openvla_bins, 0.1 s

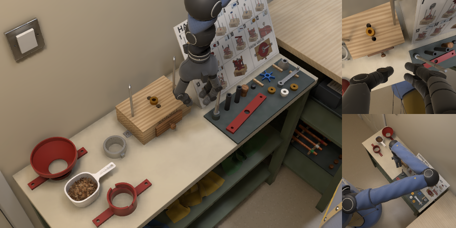R 77 -47 1240, 2 61 79, 94 -29 20, 26, tips 0 -25 177, 15 24 178, -15 24 178. Base. Camera 1095, 0 -63 -78

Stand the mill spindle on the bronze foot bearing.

146 129 120 128 128 128 44 128 128 128 128 128 128 128 128 128 128 128 128
